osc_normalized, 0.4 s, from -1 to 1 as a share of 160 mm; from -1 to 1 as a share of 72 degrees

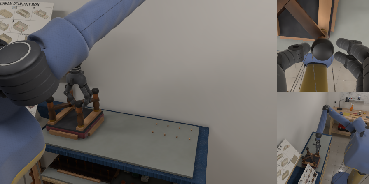R 606 -28 232, 1 -1 -100, 3 -100 1, 50, tips 0 -37 177, 15 36 178, -15 35 177. Base. Camera -352 -666 801, 87 27 -41, 30 -95 1

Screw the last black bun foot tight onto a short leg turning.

[-0.006, -0.002, 0.000, 0.001, 0.001, 0.452, 0.56, 0.000, 0.043, -0.003, 0.000, -0.042, 0.000, 0.000, -0.039, 0.003, 0.000, 0.000, 0.000]
